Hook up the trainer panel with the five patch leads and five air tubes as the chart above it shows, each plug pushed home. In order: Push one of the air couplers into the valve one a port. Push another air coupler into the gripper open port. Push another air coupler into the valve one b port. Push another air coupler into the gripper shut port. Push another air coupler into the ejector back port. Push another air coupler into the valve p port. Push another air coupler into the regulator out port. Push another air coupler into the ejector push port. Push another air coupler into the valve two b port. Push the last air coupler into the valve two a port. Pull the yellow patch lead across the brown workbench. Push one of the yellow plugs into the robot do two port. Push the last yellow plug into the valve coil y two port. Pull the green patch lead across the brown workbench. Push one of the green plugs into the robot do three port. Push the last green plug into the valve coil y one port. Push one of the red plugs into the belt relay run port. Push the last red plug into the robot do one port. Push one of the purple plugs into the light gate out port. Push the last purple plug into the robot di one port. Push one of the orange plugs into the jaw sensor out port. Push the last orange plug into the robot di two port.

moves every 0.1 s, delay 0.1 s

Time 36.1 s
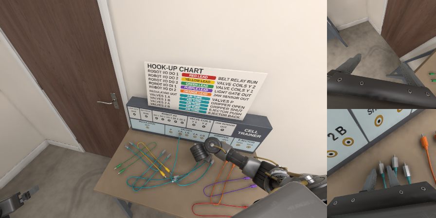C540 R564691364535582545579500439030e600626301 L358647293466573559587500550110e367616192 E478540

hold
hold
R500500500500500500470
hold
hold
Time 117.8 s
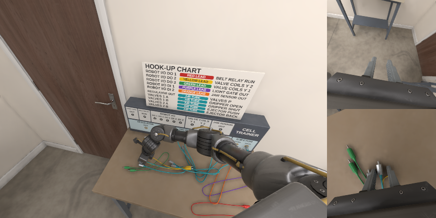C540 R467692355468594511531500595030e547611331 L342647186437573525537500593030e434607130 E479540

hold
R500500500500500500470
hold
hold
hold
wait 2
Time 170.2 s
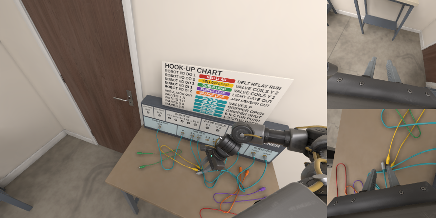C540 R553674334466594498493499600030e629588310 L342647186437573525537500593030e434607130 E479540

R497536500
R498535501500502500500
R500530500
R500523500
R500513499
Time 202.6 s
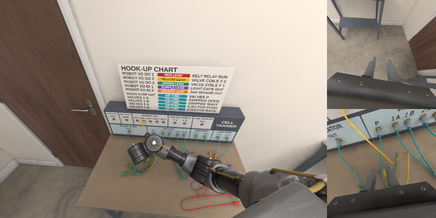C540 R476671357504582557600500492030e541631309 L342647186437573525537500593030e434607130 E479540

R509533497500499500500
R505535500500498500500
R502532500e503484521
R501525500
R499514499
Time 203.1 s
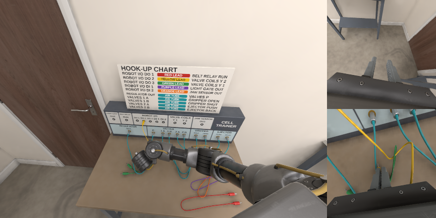C540 R478685356504582557600500493004e546625317 L342647186437573525537500593030e434607130 E479540

hold
R500500500
hold
hold
R497500500500500500518
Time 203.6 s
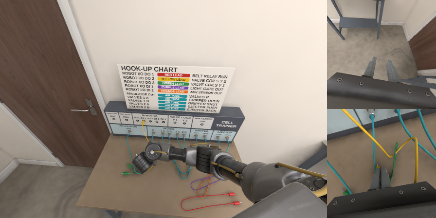C540 R478688356504582557600500493004e546624319 L342647186437573525537500593030e434607130 E479540

R494500500
R492499500
R492499501
R495501501
R498503500
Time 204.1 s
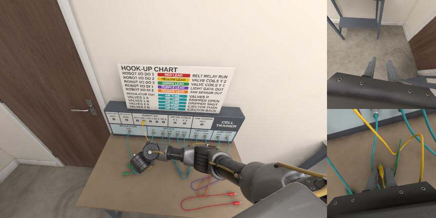C540 R476687357504582557600500493022e544623319 L342647186437573525537500593030e434607130 E479540

R500506499
R500508500
R500509500
R500508500
hold
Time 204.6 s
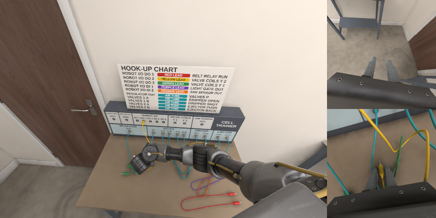C540 R475691357504582557600500493022e543622320 L342647186437573525537500593030e434607130 E479540

hold
R500500500
hold
hold
R500500500500500500478
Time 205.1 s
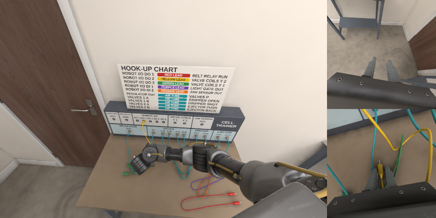C540 R475691357504582557600500493022e542622320 L342647186437573525537500593030e434607130 E479540

hold
hold
hold
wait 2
R504493499
R509480497
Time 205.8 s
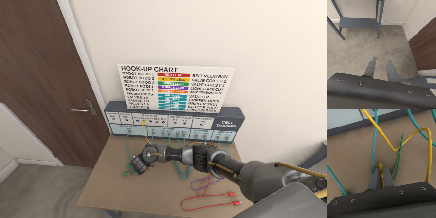C540 R475691356504582557600500493012e543622320 L342647186437573525537500593030e434607130 E479540

R516464495
R521452493
R524445493501500500500
R527442493e492538436
R533444498502501499500e485530439
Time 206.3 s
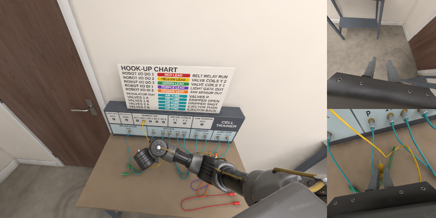C540 R482674354502583556600501494012e549633307 L342647186437573525537500593030e434607130 E479540

R539448505502502498500
R546456514
R551467523
R554473530501501499500
R554475533e500500501
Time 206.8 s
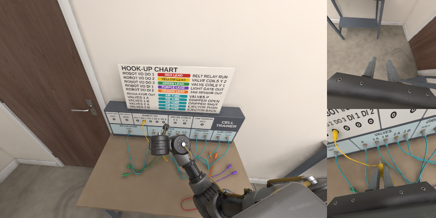C540 R501652358504582558600500493012e544643287 L342648186437573525537500593030e434607130 E479540

R553474533502501500500e496497505
R550476532e494495510
R544486531e504495514
R533504530e520497517
R521518526e534499517
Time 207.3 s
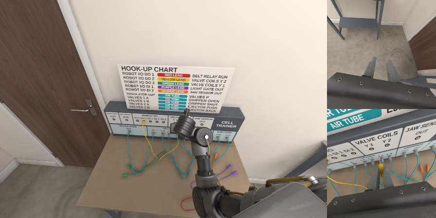C540 R525642373504581559600501492012e542642289 L342648186437573525537500593030e434607130 E479540

R510523519e540499515
R504519511500500500500e531498510
R500510504e516498505
Re504500502
R498500499
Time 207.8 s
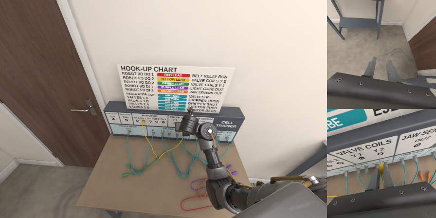C540 R530649381505581559600500491012e556641295 L342647186437573525537500593030e434607130 E479540

hold
hold
R505501505498500500500
R508501509495500500500
R507501511
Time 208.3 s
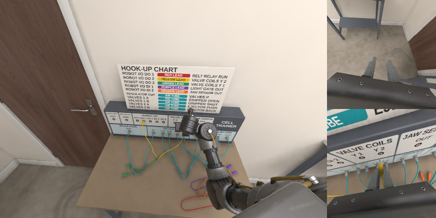C540 R531650381505581558600500492012e556641295 L342647186437573525537500593030e434607130 E479540

R503500511
R502500511
R502499511
R501499508500500501500
hold
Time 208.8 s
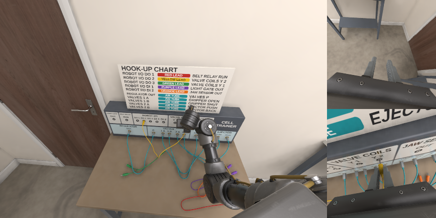C540 R532650386505584555600500492012e554639299 L342648187437573525537500593030e434607131 E479540

R501502504
hold
hold
R501501506
R502501510
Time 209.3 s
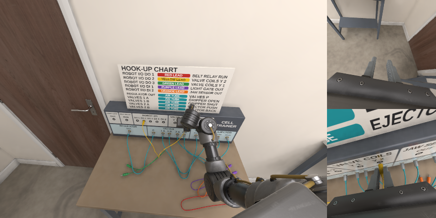C540 R533649387504583556600500492012e555638300 L342648186437573525537500593030e434607131 E479540

R502501513
R501501513
hold
R501501509
R501501505
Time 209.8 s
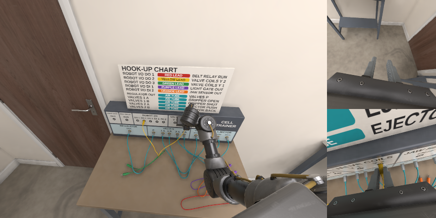C540 R533650390505584554600500492012e555637304 L342648187437573526537500593030e434607132 E479540

R501501501
R501501500
hold
hold
R500501500500500500518
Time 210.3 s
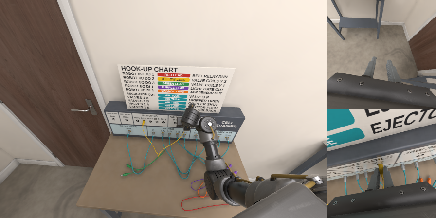C540 R533650388504583555600500492012e555638301 L342647186437573525537500593030e434607130 E479540

hold
hold
hold
R500497499
R498485494e475500497
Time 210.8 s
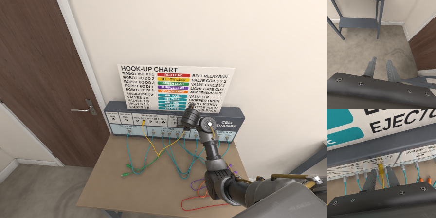C540 R533650388504583555600500492030e556638301 L342647186437573525537500593030e434607130 E479540

R495474489501498500500e458500492
R483472485506490502500e458503483
R472479484512482504500e469507474
R465488483516476505500e485511467
R465494482517473504500e503515468
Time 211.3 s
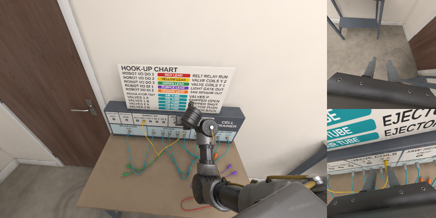C540 R528641384495579561600503503030e542639295 L342647186437573525537500593030e435607130 E479540

R466498481517472501500e538516474
R467500480517471499500e569514482
R467503479515471496500e570509487
R467506478514470493500e549504489
R467507477511470490500
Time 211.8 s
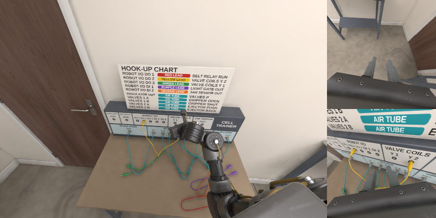C540 R511639375465561571588497547030e558645284 L342648186437573525537500593030e434607130 E479540

R468509477509470487500
R469511478505471484500e520486536
R471514478501471483500e527473556
R475516479496472481500e527461574
R477519478493473480500e518451578
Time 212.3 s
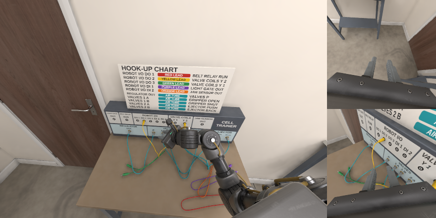C540 R496643364447563557554474580030e570641294 L342647186437573525537500593030e434607130 E479540

R479521478490474480500e508444577
R480523478488474480500e499440571
R483524479486475481500e489443560
R485526480485476483500e478452546
R487528482484477486500e473462533
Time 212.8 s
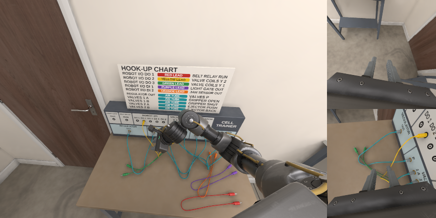C540 R485653353452585523507477597030e573617326 L342647186437573525537500593030e434607130 E479540

R490530485485479488500e471471524
R493529489489485491500e477480515
R495525493493490494500e484488509
R498515496e492494504
R500506499
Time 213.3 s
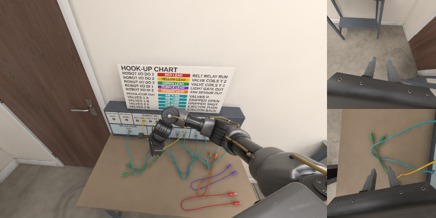C540 R480667346466594492475499597030e561604337 L342647186437573525537500593030e434607130 E479540

hold
hold
hold
R498512503500499500503e499498501
R498524505500497500500e496499501
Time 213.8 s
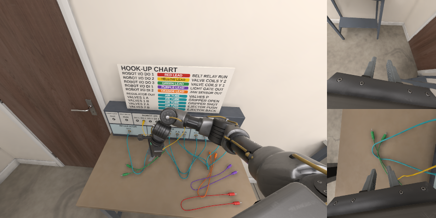C540 R480668346467594491474500597030e560603337 L342647186437573525537500593030e434607130 E479540

R498536507500496500500e493504497
R498539506500495500495
R499539503500496500500
R500535501
R501527500
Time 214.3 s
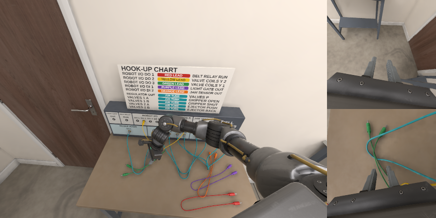C540 R479684348468594488468501595028e557606335 L342648186437573525537500593030e434607130 E479540

R500520500
R500511500
hold
hold
hold
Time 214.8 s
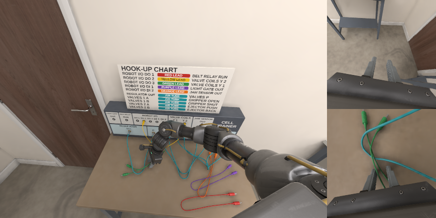C540 R479692349468594488468500595028e555609333 L342648186437573525537500593030e434607130 E479540

R500500500500500500472
hold
hold
hold
hold
hold
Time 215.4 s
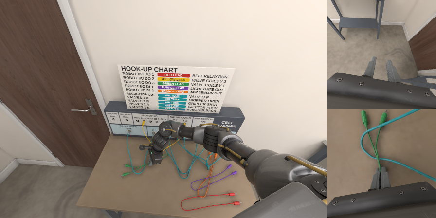C540 R479692349468594488468500595003e555609333 L342648186437573525537500593030e434607130 E479540

R502499499
R511494498
R523489495
R536483493
R543479489
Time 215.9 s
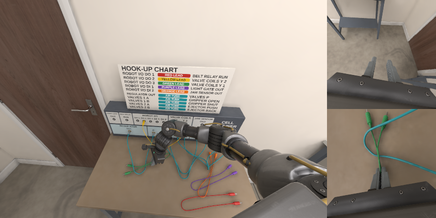C540 R485690347468594489468500595003e560609333 L342648186437573525537500593030e435607130 E479540

R539471483
R529464477e539486502
R515457472500499500500e527476510
R507456468e517468516
R502456465e508465518
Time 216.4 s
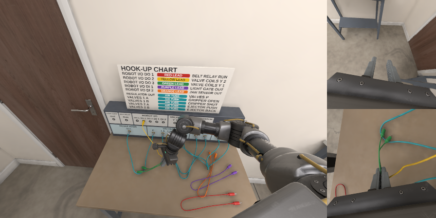C540 R498674338467594490468499595003e579603334 L342647186437573525537500593030e434607130 E479540

R500461463e501464518
R495479462e492477513
R492502465e487496505
R499526481e499514494
R513539500e516523485
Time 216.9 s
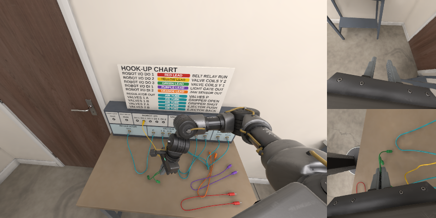C540 R497664321468594489467500594003e579592341 L342647186437573525537500593030e434607130 E479540

R524545514e528523480
R528545517e527520481
R524541515e520515484
R517537511e513513488
R508528506
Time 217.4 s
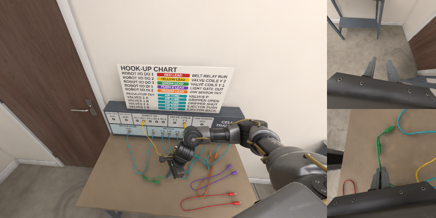C540 R507684326468594488467500594003e587601333 L342647186437573525537500593030e434607130 E479540

R503522503
R501512501
R501505500
hold
hold
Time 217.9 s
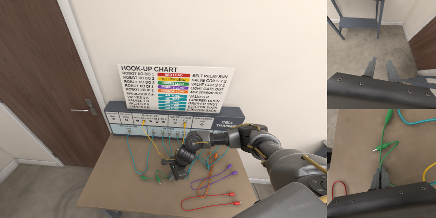C540 R509691328468594489467500594003e589605330 L342647186437573525537500593030e434607130 E479540

hold
hold
hold
hold
hold
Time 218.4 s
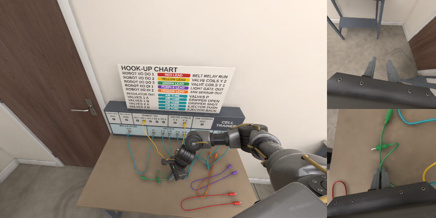C540 R509691328468594489467500594003e589605330 L342647186437573525537500593030e434607130 E479540

hold
R500500500500500500527
hold
hold
hold
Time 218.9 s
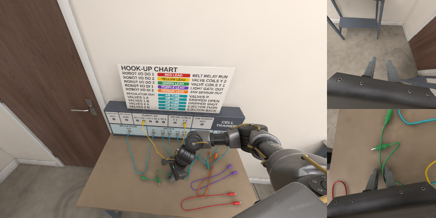C540 R509691328468594489467500594026e589605330 L342647186437573525537500593030e434607130 E479540

R500498499
R499486498
R497472497500502500500
R489459497500507500500
R478456498500514500500
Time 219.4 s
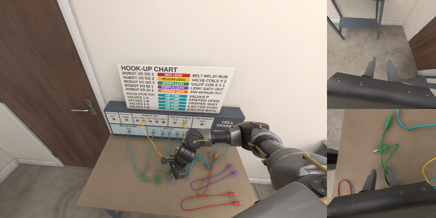C540 R508685327468594490469500595030e589603331 L342647186437573525537500593030e434607130 E479540

R463466499500520500500
R453480501499523500500
R446493502499524500500
R446500503500524500500e445508505
R450505501500521500500
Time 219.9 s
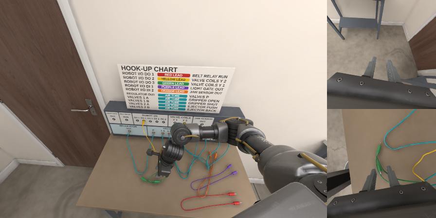C540 R489673327466594500502500600030e576602336 L342647186437573525537500593030e434607130 E479540

R456508501500517500500
R471514501500511500500
R484518501501507500500
R495515500
hold
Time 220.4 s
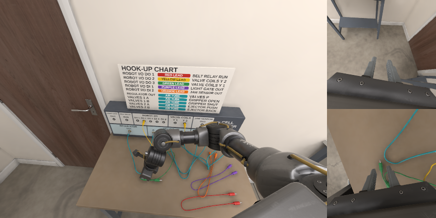C540 R473679328467594508524500597030e557607335 L342648186437573525537500593030e434607130 E479540

hold
hold
hold
R499509497500502500500
R499518494500504500500
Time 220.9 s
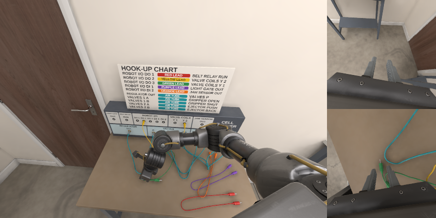C540 R473680328467594509524500597030e557608334 L342647186437573525537500593030e434607130 E479540

R499525493500505500500
R500524496500505500500
R500520498
R500516500
R500509500
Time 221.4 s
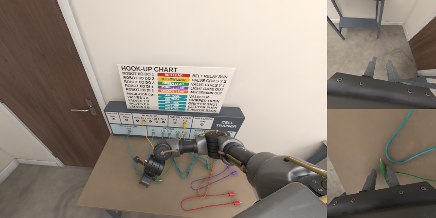C540 R473690326468594511530500595030e556614330 L342647186437573525537500593030e434607130 E479540

hold
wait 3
R500500500500500500470
hold
hold
hold
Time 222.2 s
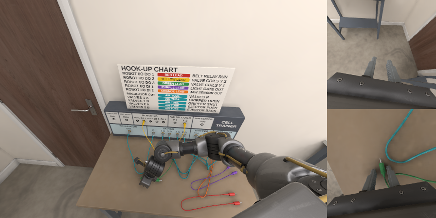C540 R473692326468594511530500595029e557615329 L342647186437573525537500593030e434607130 E479540

hold
hold
R500497501500501501500
R499486503501503502500
R499475506504506504500
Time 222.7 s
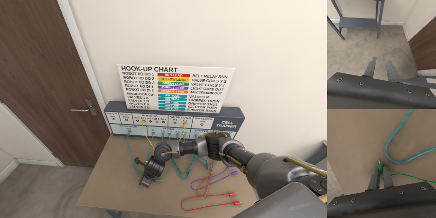C540 R473692326467594511531500595012e557615329 L342647186437573525537500593030e434607130 E479540

R498470509508512509500e515497503
R498471510512518513500e524504496
R498471510513522517500e528508492
R499467511512524518500e526506492
R500463511510525518500e520500498
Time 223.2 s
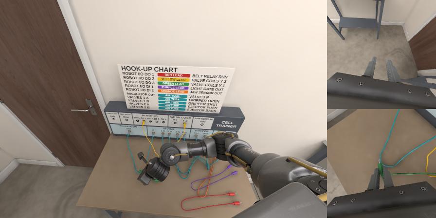C540 R471678330456583534554494584012e564615329 L342647186437573525537500593030e434607130 E479540

R500458512507526517500e509493505
R501456513503526514500e504502497
R500455515499526512500e500521481
R501461518496523508500e498543458
R502468521495520505500
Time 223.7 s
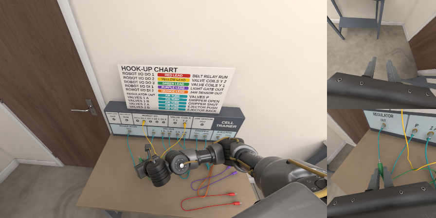C540 R472658336458571557584506554012e570619324 L342648186437573525537500593030e434607130 E479540

R504475524494518502500
R503476535492520500500
R504480545489522497500
R504483552487522495500
R504484554487521493500
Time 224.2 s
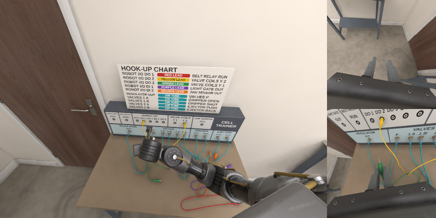C540 R473647352476579557596512523012e557637302 L342647186437573525537500593030e434607130 E479540

R505485556488519492500
R505486557489517492500
R505498553492513493500
R503512546494510494500
R502523532
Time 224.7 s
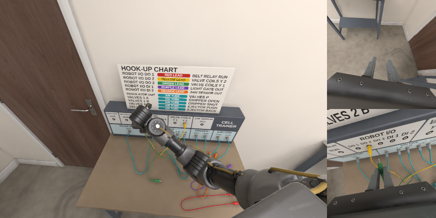C540 R476643377500589545600502495012e535627312 L342648186437573525537500593030e434607130 E479540

R502524521499502499500
R501518510
hold
R500502500
hold
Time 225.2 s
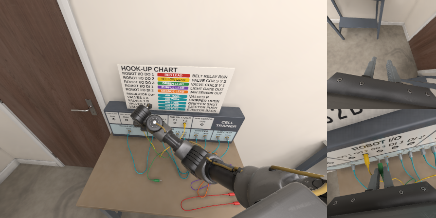C540 R476650384504590544600500491012e534623316 L342647186437573525537500593030e434607130 E479540

hold
hold
R503500505499500500500
R506500509498500500500
R507500511
R504500510
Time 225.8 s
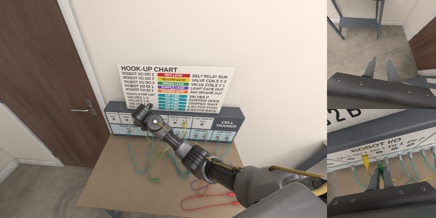C540 R477651386503590543600500491012e534623316 L342648186437573525537500593030e434607130 E479540

R502500511
R502499511
R501500507
hold
R500501503
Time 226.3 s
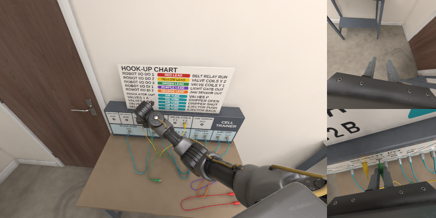C540 R479651391504591542600500491012e533621318 L342648187437573525537500593030e434607131 E479540

hold
hold
R500501506
R501501511
R501501512
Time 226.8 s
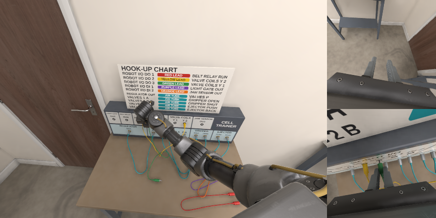C540 R479651391504591542600500491012e533621318 L342648186437573525537500593030e434607131 E479540

R501501512
R500501510
R500501508
R500501504
R500501500
